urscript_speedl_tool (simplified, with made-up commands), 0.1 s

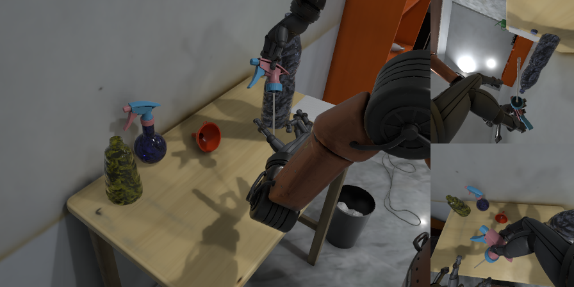R 127 393 749, -26 68 -68, -45 54 71, 12, tips 13 27 106, 17 52 107, 2 51 107, -10 69 102. L 144 467 652, -35 -29 89, -92 -9 -39, 81, tips 12 10 103, 20 -88 105, 6 -89 105, -8 -34 55. Camera 1421, 2 63 77, 100 -3 0

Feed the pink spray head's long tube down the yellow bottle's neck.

right: speedl(in_tool([0.000, 0.000, 0.000, 0.00, 0.00, 0.00]), a=5)
right: rq_move(255)
right: set_thumb([0.000, 0.000, 0.000])
right: set_index([0.000, 0.000, 0.000])
right: set_middle([0.000, 0.000, 0.000])
right: set_ring([0.000, 0.000, 0.000])
left: speedl(in_tool([0.028, 0.088, -0.084, -0.72, 0.55, -0.91]), a=5)
left: rq_move(0)
left: set_thumb([0.000, 0.000, 0.000])
left: set_index([0.000, 0.000, 0.000])
left: set_middle([0.000, 0.000, 0.000])
left: set_ring([0.000, 0.000, 0.000])
